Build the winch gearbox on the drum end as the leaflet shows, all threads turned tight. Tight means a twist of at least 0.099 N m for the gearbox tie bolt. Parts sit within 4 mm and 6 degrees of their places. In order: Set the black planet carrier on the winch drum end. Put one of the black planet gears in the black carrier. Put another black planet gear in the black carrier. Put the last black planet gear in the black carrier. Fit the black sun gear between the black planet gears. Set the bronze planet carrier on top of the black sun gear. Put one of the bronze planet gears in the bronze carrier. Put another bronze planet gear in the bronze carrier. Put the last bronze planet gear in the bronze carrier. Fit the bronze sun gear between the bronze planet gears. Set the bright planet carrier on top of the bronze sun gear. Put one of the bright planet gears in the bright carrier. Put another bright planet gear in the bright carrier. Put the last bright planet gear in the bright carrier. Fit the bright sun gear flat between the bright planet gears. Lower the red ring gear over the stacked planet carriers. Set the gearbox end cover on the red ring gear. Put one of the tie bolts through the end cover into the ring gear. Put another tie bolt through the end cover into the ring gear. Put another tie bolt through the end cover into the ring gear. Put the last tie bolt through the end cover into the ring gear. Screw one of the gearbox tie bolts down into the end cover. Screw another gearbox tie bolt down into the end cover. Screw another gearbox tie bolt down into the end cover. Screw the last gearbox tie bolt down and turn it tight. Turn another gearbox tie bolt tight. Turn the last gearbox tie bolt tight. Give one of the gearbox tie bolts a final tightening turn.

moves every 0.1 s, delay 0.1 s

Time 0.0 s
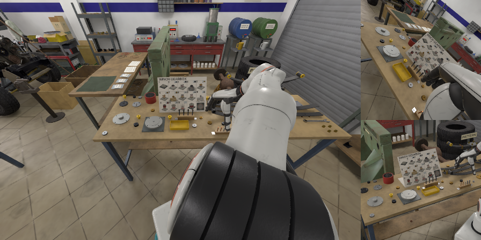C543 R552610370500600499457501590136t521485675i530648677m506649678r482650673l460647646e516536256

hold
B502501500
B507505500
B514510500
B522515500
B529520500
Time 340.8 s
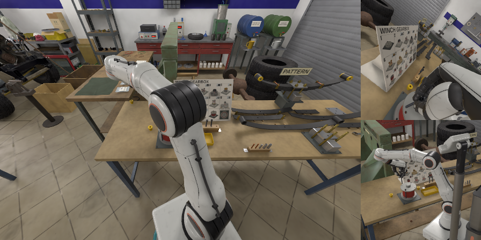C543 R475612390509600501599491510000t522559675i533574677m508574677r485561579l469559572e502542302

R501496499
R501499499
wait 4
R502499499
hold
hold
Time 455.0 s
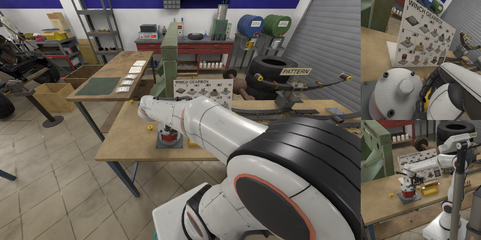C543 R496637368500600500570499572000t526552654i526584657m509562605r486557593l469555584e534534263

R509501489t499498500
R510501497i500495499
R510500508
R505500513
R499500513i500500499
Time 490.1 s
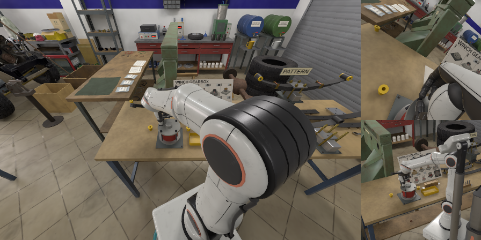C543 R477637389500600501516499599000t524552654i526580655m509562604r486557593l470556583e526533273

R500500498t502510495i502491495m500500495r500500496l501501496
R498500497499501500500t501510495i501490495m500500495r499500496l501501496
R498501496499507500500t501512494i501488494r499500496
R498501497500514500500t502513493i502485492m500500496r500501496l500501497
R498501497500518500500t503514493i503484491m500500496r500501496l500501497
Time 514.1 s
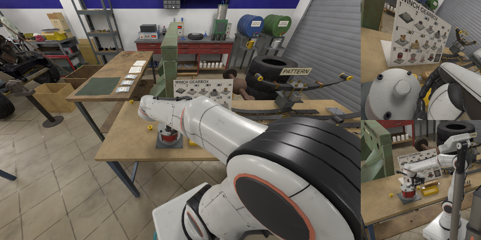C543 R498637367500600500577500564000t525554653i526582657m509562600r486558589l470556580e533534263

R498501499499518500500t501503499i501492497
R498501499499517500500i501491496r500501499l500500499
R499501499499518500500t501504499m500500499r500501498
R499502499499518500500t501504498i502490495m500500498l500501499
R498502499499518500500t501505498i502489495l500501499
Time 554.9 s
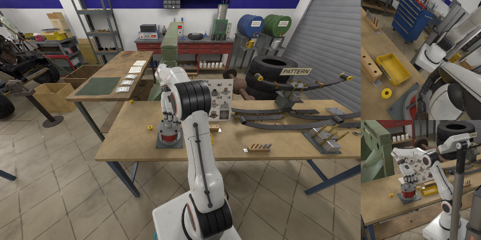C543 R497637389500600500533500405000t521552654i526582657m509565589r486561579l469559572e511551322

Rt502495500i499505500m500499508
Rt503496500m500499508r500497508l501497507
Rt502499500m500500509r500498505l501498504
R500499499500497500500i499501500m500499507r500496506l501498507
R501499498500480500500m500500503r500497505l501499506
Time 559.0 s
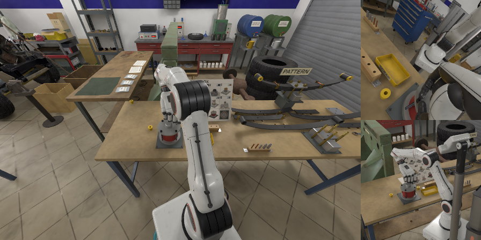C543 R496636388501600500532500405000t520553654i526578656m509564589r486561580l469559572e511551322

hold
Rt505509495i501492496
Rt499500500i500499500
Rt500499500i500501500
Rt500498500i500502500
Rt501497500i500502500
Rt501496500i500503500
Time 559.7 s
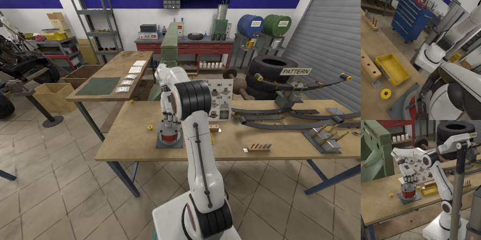C543 R497636389501600500532500405000t520552654i526580656m509564589r486561580l469559572e511551322

Rt500496500i499504500
Rt500498500
Rt501499500m500498506r500499502l501498504
Rt503500500m500499508r500497509l500498504
Rm500500508r500499507l501497508
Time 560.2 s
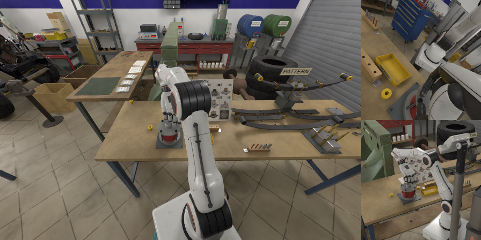C543 R497637389501600500532500405005t520547654i525584656m509563590r486560580l469559573e511551322

Rt503501501i500501501m500499509r500499504l500499505
Rr500500503l500500504
Rt501500500m499499505l500500502
Rm499501503r500500503l501500502
Rr500500503l501500502
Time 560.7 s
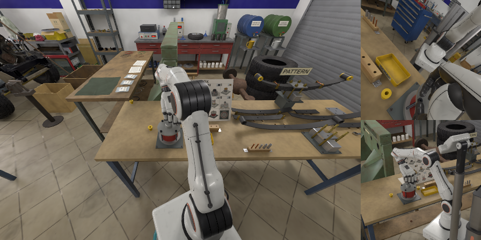C543 R497637389501600500532500405004t524548655i525586657m509561603r486558589l469556581e511551322

R501494499l501500502
R501483499r500499502
R500477499500497500500l500499501
R498480499500491500500r500499501
R495487499499485500500
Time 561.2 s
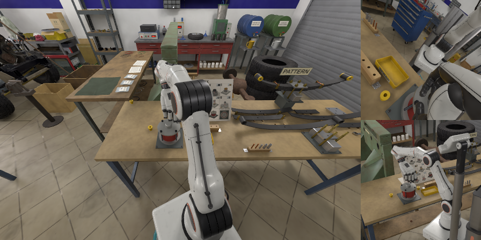C543 R497631389500600500534500406005t524547655i525586657m509562605r486558593l470556584e511550321

R494494499500483500500m500500501r500500501
R494498499500483499500
R494499498500482499500
R495499499500482500500
R495498499500482500500
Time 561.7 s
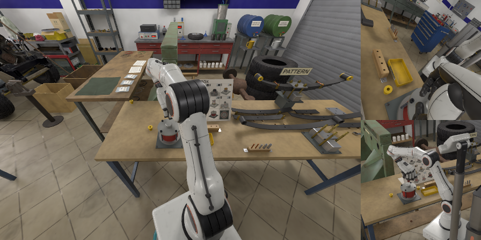C543 R494628388500600500561500421005t524548655i525586657m509562605r486557594l469555584e508548317

R495498499500483500500
R495499498500482500500
R495499498501482500500
R495498498501483499500
R494498499501483499500
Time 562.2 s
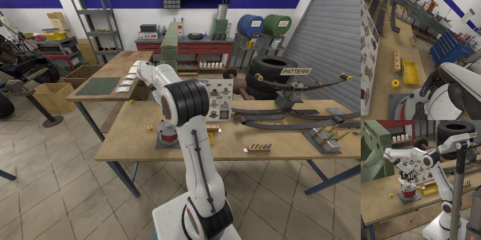C543 R491627388500600500584500446005t524548655i525586657m509562605r486557594l469555584e507545311

R495498499500483500500
R495498498500482500500
R495498499501482500500
R494498499501482500500
R495498499500483500500
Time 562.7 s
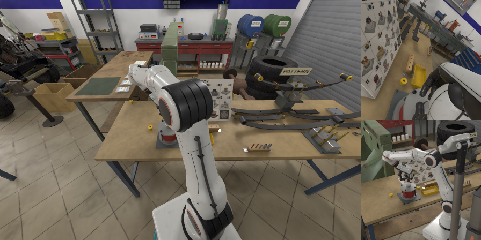C543 R487627388500600500597499477005t524548655i525586657m509562605r486557594l469555584e507542304

R495498498500482500500
R495498498501482500500
R495498498501483501500
R495498499500483501500
R496498499501482500500
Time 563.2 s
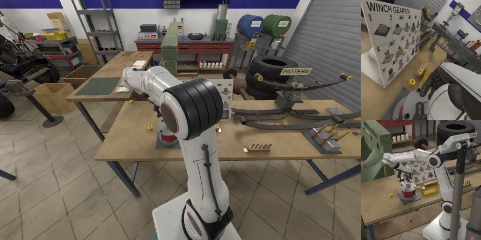C543 R484626388500600500599500511005t524548655i525586657m509562605r486557594l469555584e509539297

R495498499501482500500
R495498498501482500500
R495498499501483500500
R495498499500483501500
R495498499500482501500
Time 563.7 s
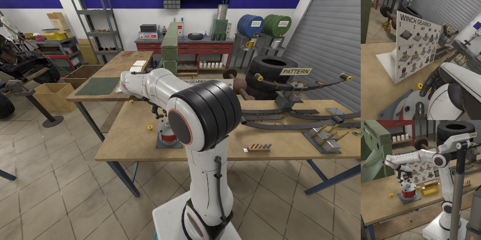C543 R481626388501600500591499541005t524548655i525586657m509562605r486557594l469555584e514536289

R496500499501483500500
R496503498501483500500
R496510499500486501500
R498517499500492501500
R500517499
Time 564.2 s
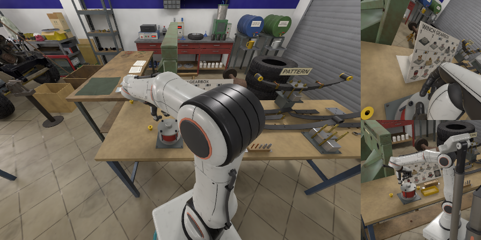C543 R478627387501600500573500568005t524548655i525586657m509562605r486557594l469555584e518535283

R501509499
R501501500501500501500
hold
hold
R501500500500497500500
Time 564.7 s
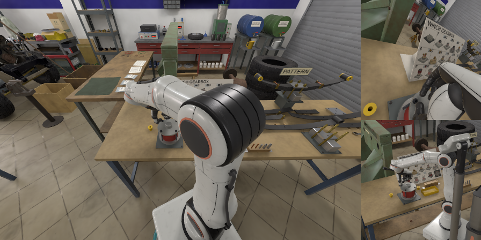C543 R478633387500600500570500572005t524548655i525586657m509562605r486557594l469555584e518535283

R501500500500494500500
R501499500500493500500
R500499500501493500500
R500499500501493500500
R501500500500493500500
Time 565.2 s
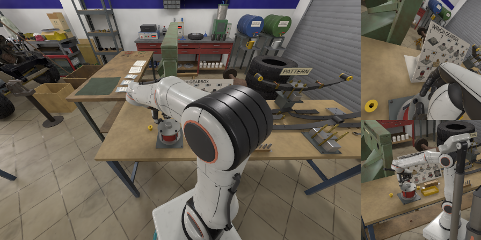C543 R478633388500600500562500578005t524548655i525586657m509562605r486557594l469555584e520534281

R501499500500493500500
R500499500500493500500
R500499500500493500500
R501500501500493501500
R501500501501493501500
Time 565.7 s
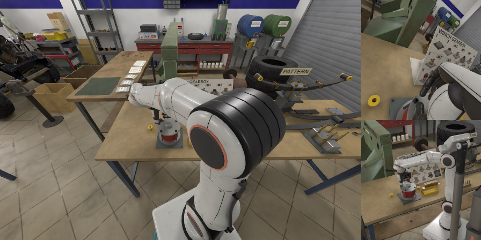C543 R477633388501600500551500586005t524548655i525586657m509562605r486557594l469555584e522534278

R501499500501493500500
R501499500500493500500
R500500500500493500500
R500500500500493501500
R501499500501493501500
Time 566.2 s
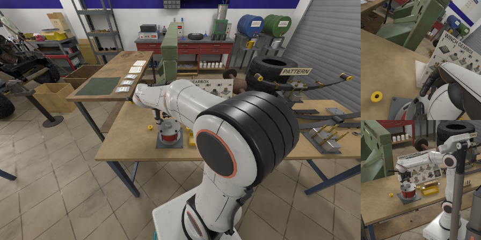C543 R477633388500600500539500592005t524548655i525586657m509562605r486557594l469555584e524534276

R501499500501493500500
R500499500500493500500
R500500501500493500500
R501500501500493500500
R501500500500493500500
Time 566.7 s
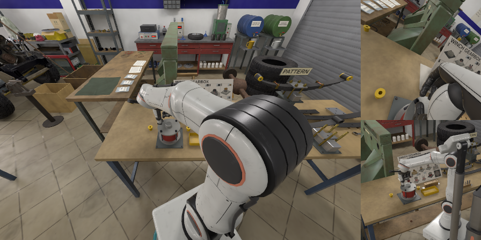C543 R477633389500600500527500596005t524548655i525586657m509562605r486557594l469555584e526533273

R500500500500493501500
R501506500
R501511500500498500500
R500509499
hold
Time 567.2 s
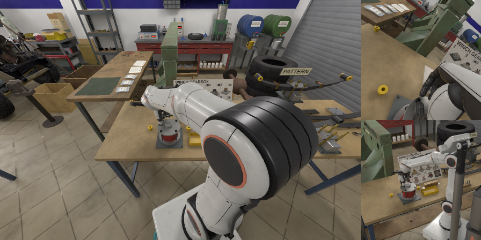C543 R477636389500600500516500599005t524548655i525586657m509562605r486557594l469555584e526533273

hold
R501499500t500503500i500497500
Rt500505500i500495500
Ri500494500
Rt500503500i500494499
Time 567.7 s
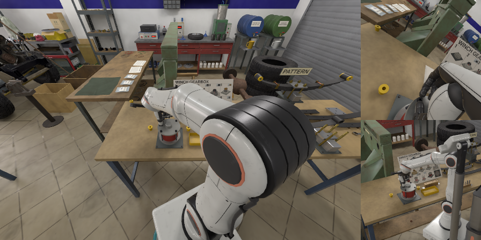C543 R477637389500600500516500599001t524550654i525584657m509562605r486557594l469555584e526533273

Rt500498500i501494500
Rt501502499i501496498r500500499l501500500
Rt502509495i502490494m500500496r500500496l501501497
Rt502516492i503485490l501501496
Rt502518491i503484490m500500495r500500496
R500500497t502519491i503482490m500500495r500500496l501501497
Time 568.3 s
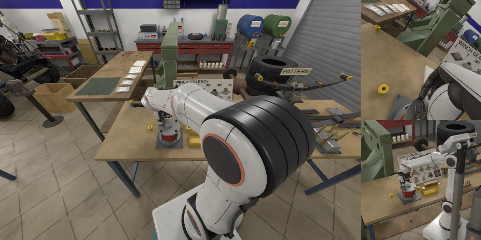C543 R477637389500600500516500599000t525552654i526579656m509562602r486557591l470556581e526533273

R499500496500502500500r500500496l501501497
R498500496500508500500m500500496r500501496l501501497
R497501497500514500500m500500496r500501496l500501497
R497501497500517500500
R497501497500517500500t504517490i499481488m500500496r499501496l500501497
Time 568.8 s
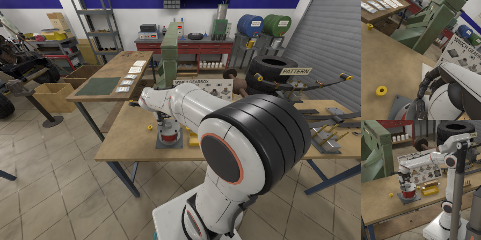C543 R477637388500600500527500596000t523554654i531580658m509562595r486558585l470558576e525534274

R497501498500518500500m500500496l500501497
R497501498499518500500
R497501498499517500500t505517490m500502498r500502498
R497501498499517500500
R497501498499518500500
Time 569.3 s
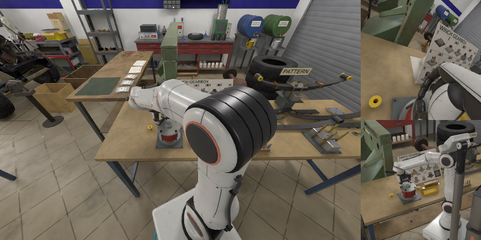C543 R476637388500600501557500582000t523554654i528580658m509563590r486559581l469559573e520534281

R497501498499518500500
R497501499499518500500
R497501499499518500500
R497501499500517500500
R497501499500517500500
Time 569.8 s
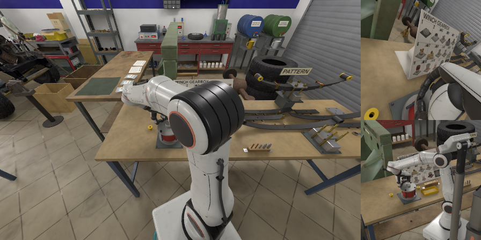C543 R476637388500600500579500561000t522554654i528580658m509564589r486560580l469559573e513536289

R497501500499518500500
R497501500499517500500t508517490m500500499r499501499
R497501500499510500500
hold
hold
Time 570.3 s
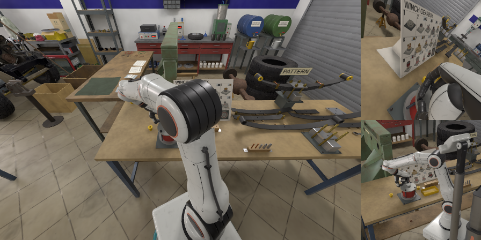C543 R476637388500600501594500533000t521554654i528580658m509564589r486561580l469559573e507539296

R500501500
R501501500t508513493i501484491
R501501500t503505498i500495498
R501501500500501500500t499500500i500501500
Rt499499500i499502500
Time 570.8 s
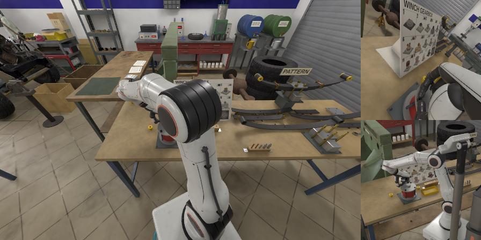C543 R476637388500600500594500533000t521553654i529580658m509564589r485561580l469559573e508539296

Rt500498500i500503500
Rt500497500i500503500
Rt501495500i500505500m500499503r500499502l500499502
Rt503495500i498505500m500499508r501496504l500500504
Rt503498500m500499508r500497509l500498504
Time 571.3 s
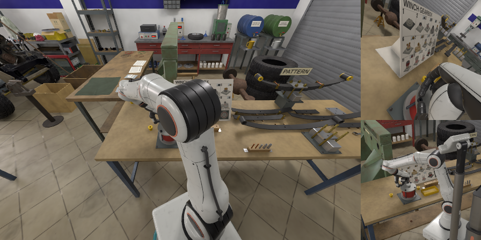C543 R476637388500600500595500532002t521550654i528584657m509564589r485560580l469559573e508539296

Ri498503500m500500509r500499506l502496505
R501500500500496500500t501501500i498502500m500500508r500500504l501497505
R502500500500480500500i498501500m500499507r500500503l500500503
R502499500500462500500i498500500m500500503r500500503l500500503
R502499499501454500500i498499501m500500502r500500503
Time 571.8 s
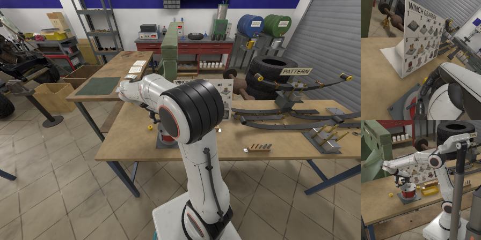C543 R477637388500600500590500544005t524548654i525587656m509562603r486557589l469555581e510538293

R502499500501453501500r500500503l501500502
R502499500501453501500r500500503l501500502
R502499500501456501500i499499501
R502498500502473501500l500500501
R502499500502490501500i499499500
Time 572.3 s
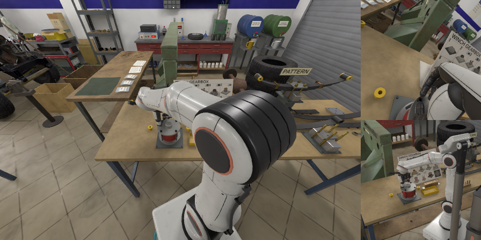C543 R477637389501600499525501597005t524548654i525587657m509562605r486557594l470555584e524534276

hold
Rt500501500i500496499
Rt501504500i501494499
hold
Rt500504500i500495500
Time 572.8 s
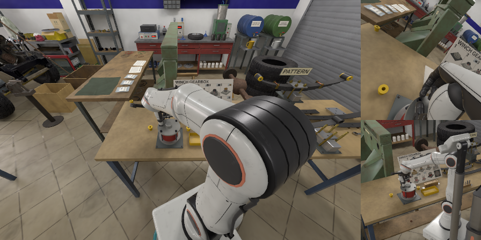C543 R477637389500600500516499599002t524549654i525583657m509562605r486557594l469555584e526533273

R500499500t500498500i500495500
Rt500501499i500498499r500500499
Rt502509495i502492494m500500497r500500496l501501497
Rt502517492i503486491m500500495l501501496
Rt502517492i503486492r500500496
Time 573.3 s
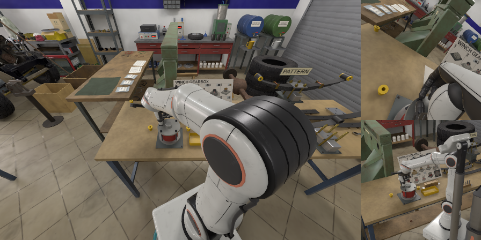C543 R477637389500600501516499599000t524551654i526579656m509562604r486557593l470556583e526533273

R500500499500506500500i503485493m500500495r500500496l501501496
R500500499500514500500i503484491m500500496r500500496
R500500499500517500500t502517492i502483491m500500496r500501496l500501497
R500501499499518500500t503518491i502483490m500500496r500501496l500501497
R500501499499518500500m500500496r500501496l500501497
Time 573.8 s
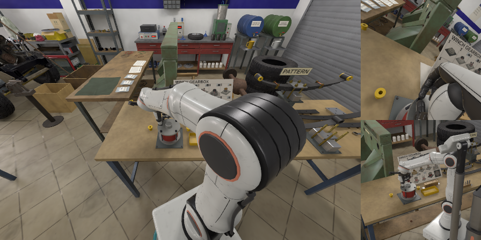C543 R477637389500600501532499595000t523552654i526579656m509562596r486557586l470557577e524534275

R499501499499518500500m500500496r499501496l500501497
R498501499499518500500t505518491m500501496l500501497
R498502500499517499500r499502498
R498502500500517499500
R498502500500518500500
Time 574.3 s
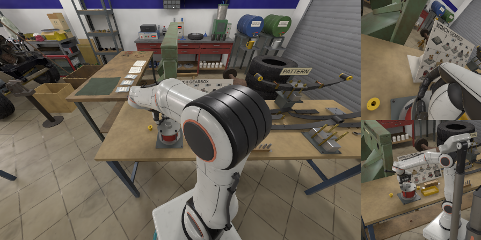C543 R477636389500600500562500578000t522553654i530578656m509563590r486559581l469559573e519534282

R498502500499518500500m500501499r500502499
R498502500499518500500
R499502500499518500500t508518490
R499502500499518500500
R499502500499518500500
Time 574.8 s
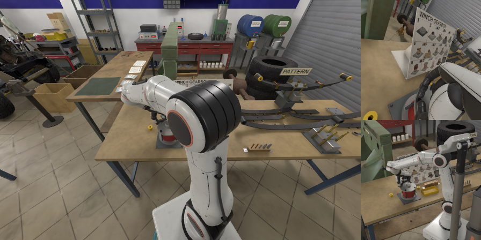C543 R477636388500600501585500553000t521553654i530579657m509564589r486561580l469559572e512536290

R499502500499517500500
R499502500499511500500
hold
hold
Rt508515492i499485491
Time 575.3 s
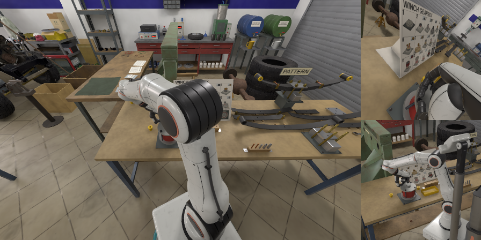C543 R476636388500600501594500533000t521553654i530579657m509564589r486561580l469559572e508539295

R500502500500501500500t503506497i499494497
Rt500499500i501500500
Rt500499500i501501500
Rt500498500i501502500
Rt500497500i500503500
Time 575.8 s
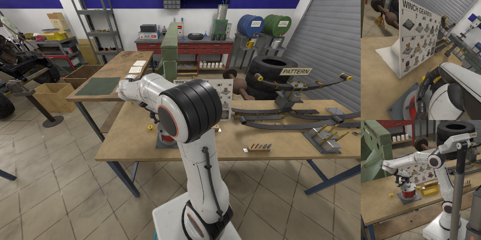C543 R476636388500600501595500532000t521553654i530580657m509564589r486561580l469559572e508539296

Rt501495500i500505500m500499502r500499501l500499501
R501500500t502496500i497505500m500499508r500497504l500498505
Rt503498500i497503500m500499508r500495506
Ri497501500m500500509r500498509l501498508
R501498499m500500508l501500505
